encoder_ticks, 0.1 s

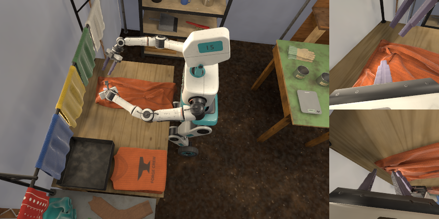R joints 75 25 -61 43 97 -61 -49, 734 -149 877, 41 59 -69, -82 57 0, 56. L joints 74 9 -74 40 -85 46 -36, 724 -16 821, 41 -59 -69, -82 -58 0, 0. Torso joints 282. Base. Camera 264 866 2304, -1 -46 -89, -99 -9 6
2903,2329,1349,2536,3157,1353,1495,56,2892,2146,1201,2500,1086,2570,1636,0,282,0,0,2048

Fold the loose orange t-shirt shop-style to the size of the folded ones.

2903,2328,1349,2533,3157,1353,1494,56,2890,2146,1198,2504,1085,2570,1641,0,282,0,0,2048
